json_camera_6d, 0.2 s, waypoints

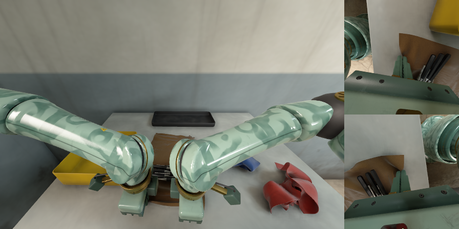R 42 256 328, 0 82 57, -8 57 -82, 1. L -81 251 337, 0 82 57, 8 -57 82, 2. Base. Head 0 32. Camera 1243, 0 -85 -52
{"right": {"position": [0.042, 0.256, 0.328], "rotation": [0.997, 0.047, -0.068, -0.082, 0.571, -0.817], "gripper": 0.001}, "left": {"position": [-0.081, 0.251, 0.337], "rotation": [-0.997, -0.046, 0.069, 0.083, -0.566, 0.820], "gripper": 0.002}, "base": [0.000, 0.000, 0.000], "head": [0.000, 0.551]}

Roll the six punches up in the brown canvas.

{"right": {"position": [0.042, 0.255, 0.330], "rotation": [0.996, 0.052, -0.065, -0.084, 0.568, -0.819], "gripper": 0.000}, "left": {"position": [-0.081, 0.248, 0.338], "rotation": [-0.997, -0.049, 0.067, 0.083, -0.567, 0.820], "gripper": 0.000}, "base": [0.000, 0.000, 0.000], "head": [-0.002, 0.551]}
